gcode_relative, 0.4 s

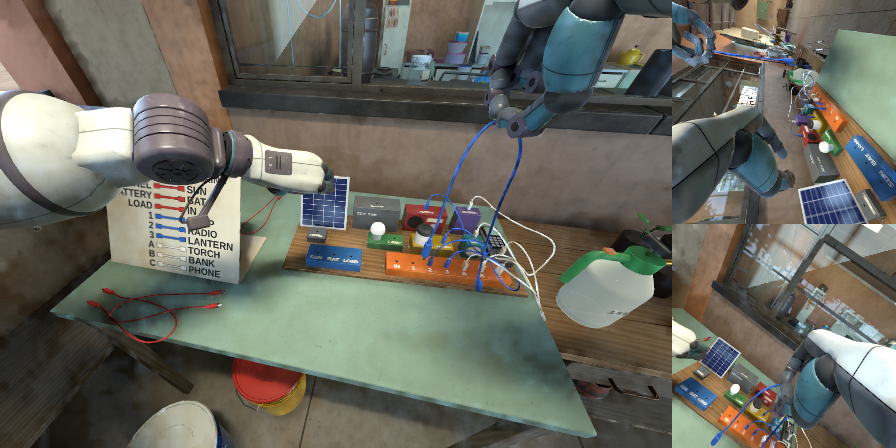R 543 -137 486, 29 3 -96, 95 12 29, 0, tips 24 49 134, 28 65 136, 9 56 79. L 645 118 307, 73 -6 -69, -4 99 -13, 11, tips 21 -36 153, 23 -81 155, 8 -54 93. Base. Camera 230 12 583, 75 10 -66, 14 -99 0

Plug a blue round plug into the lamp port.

T1 G91 G1 X2.0 Y1.7 Z14.5 A0.6 B0.0 C-5.7 S0.0
T2 G91 G1 X0.0 Y0.0 Z0.0 A0.0 B0.0 C0.0 S11.4
